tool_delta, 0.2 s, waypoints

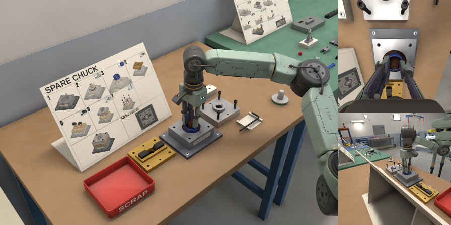R 75 800 948, 1 100 1, 66 0 -75, 23. Base. Camera 880, 0 63 78, 100 1 0

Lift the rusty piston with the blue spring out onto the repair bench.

R500500483500500500477 B500500500
